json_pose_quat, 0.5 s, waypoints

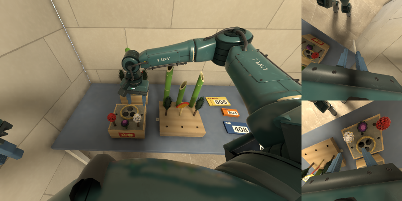R 471 -106 244, 1 0 -100, 52 85 1, 60. L 320 259 345, 0 -1 -100, 1 100 -1, 24. Base. Head -22 46. Camera 104 -30 636, 64 -26 -72, -38 -93 0
{"right": {"position": [0.471, -0.106, 0.244], "rotation": [0.004, 0.271, 0.963, 0.003], "gripper": 0.060}, "left": {"position": [0.320, 0.259, 0.345], "rotation": [0.001, -0.004, -1.000, 0.003], "gripper": 0.024}, "base": [0.000, 0.000, 0.000], "head": [-0.385, 0.801]}

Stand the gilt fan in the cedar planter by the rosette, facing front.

{"right": {"position": [0.451, -0.225, 0.260], "rotation": [0.002, 0.480, 0.877, 0.000], "gripper": 0.051}}
